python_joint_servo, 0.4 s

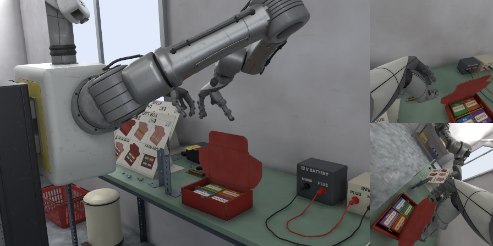R joints 110 56 -108 107 -49 27 124, 545 0 349, 29 4 -96, -14 99 0, 104, tips 9 -10 133, 26 113 135, 7 113 135, -11 43 71. L joints 36 76 -34 131 56 -56 86, 605 250 318, 8 -54 -84, -99 -15 0, 21, tips 15 -32 134, 26 -69 135, 7 -69 135, -11 -43 72. Torso joints 784. Base. Camera -265 -996 613, 55 81 -22, 82 -57 -5
right.servo_j([1.917, 0.974, -1.886, 1.865, -0.847, 0.471, 2.160])
right.gripper.move(0.104)
right.move_thumb(0.009, -0.010, 0.133)
right.move_index(0.026, 0.113, 0.135)
right.move_middle(0.007, 0.113, 0.135)
right.move_ring(-0.011, 0.043, 0.071)
left.servo_j([0.631, 1.324, -0.591, 2.288, 0.981, -0.978, 1.500])
left.gripper.move(0.021)
left.move_thumb(0.015, -0.032, 0.134)
left.move_index(0.026, -0.069, 0.135)
left.move_middle(0.007, -0.069, 0.135)
left.move_ring(-0.011, -0.043, 0.072)
torso.move(0.784)
base.move(0.000, 0.000, 0.000)

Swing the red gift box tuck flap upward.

right.move_index(0.025, 0.112, 0.135)
right.move_ring(-0.011, 0.044, 0.071)
left.servo_j([0.632, 1.321, -0.593, 2.289, 0.979, -0.980, 1.503])
left.gripper.move(0.022)
left.move_thumb(0.014, -0.032, 0.134)
left.move_middle(0.007, -0.070, 0.135)
left.move_ring(-0.011, -0.044, 0.071)
